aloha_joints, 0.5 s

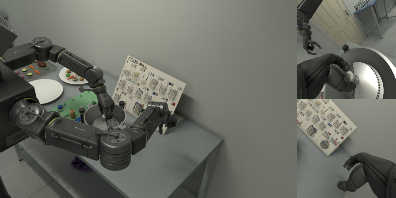R joints 113 78 -122 99 81 -44 20, 534 -419 212, 0 0 -100, 100 9 0, 40, tips 13 13 104, 20 65 105, 5 66 105, -8 34 55, -18 33 50. L joints 89 12 -104 88 111 -42 -36, 448 -120 163, 0 -2 -100, 17 98 -2, 39, tips 12 -13 105, 20 -65 106, 5 -64 105, -8 -34 54, -18 -32 49. Torso joints 843. Base. Camera -224 -929 1063, 62 50 -60, 66 -75 5
[1.551, 0.208, -1.812, 1.528, 1.941, -0.734, -0.628, 0.48, 0.012, -0.013, 0.105, 0.020, -0.065, 0.106, 0.005, -0.064, 0.105, -0.008, -0.034, 0.054, -0.018, -0.032, 0.049, 1.971, 1.369, -2.138, 1.733, 1.408, -0.765, 0.354, 0.50, 0.013, 0.013, 0.104, 0.020, 0.065, 0.105, 0.005, 0.066, 0.105, -0.008, 0.034, 0.055, -0.018, 0.033, 0.050, 0.843, 0.000, 0.000, 0.000]

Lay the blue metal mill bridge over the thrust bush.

[1.633, 0.220, -1.796, 1.559, 2.001, -0.766, -0.607, 0.47, 0.013, -0.014, 0.105, 0.020, -0.065, 0.106, 0.005, -0.065, 0.105, -0.008, -0.034, 0.056, -0.017, -0.032, 0.050, 1.977, 1.370, -2.134, 1.734, 1.412, -0.773, 0.351, 0.50, 0.013, 0.013, 0.104, 0.020, 0.065, 0.105, 0.005, 0.066, 0.105, -0.008, 0.034, 0.056, -0.018, 0.033, 0.050, 0.840, 0.000, 0.000, 0.000]
